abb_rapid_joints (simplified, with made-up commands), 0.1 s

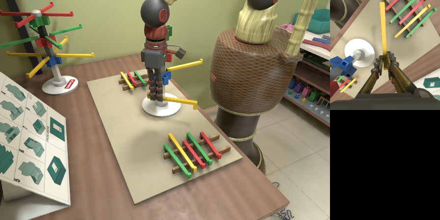R joints -25 23 24 96 1 37 54, 543 245 176, 0 1 -100, 49 87 1, 11. Torso joints 262. Base. Camera 685 897 634, -20 -76 -62, -97 25 0
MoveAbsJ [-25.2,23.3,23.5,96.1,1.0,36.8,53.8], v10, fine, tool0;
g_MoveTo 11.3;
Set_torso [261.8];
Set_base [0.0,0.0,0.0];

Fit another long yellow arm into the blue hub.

MoveAbsJ [-20.8,26.7,20.7,89.8,0.5,42.3,31.4], v400, fine, tool0;
g_MoveTo 0.5;
Set_base [0.1,0.0,0.0];
